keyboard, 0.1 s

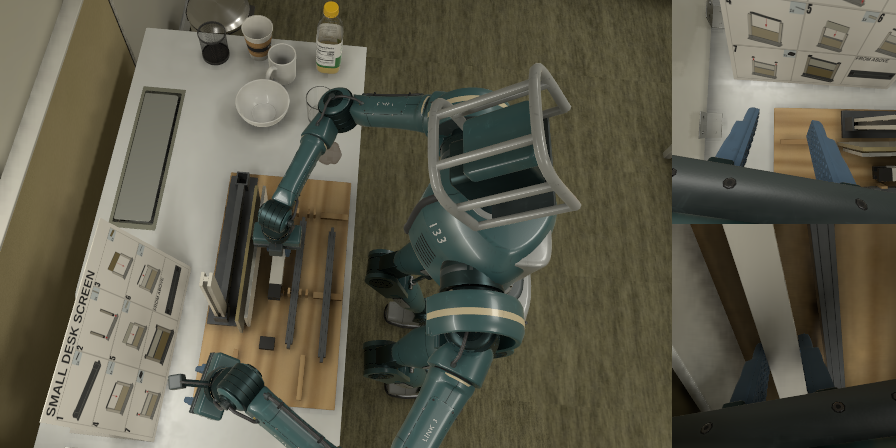R -82 1402 556, 0 100 0, 100 0 -7, 30. L -219 1190 189, -51 85 14, 27 -1 96, 50. Base. Camera 1443, 4 91 41, 100 -4 0

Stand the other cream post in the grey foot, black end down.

R> r27 w3 k1 q1 j1 x29
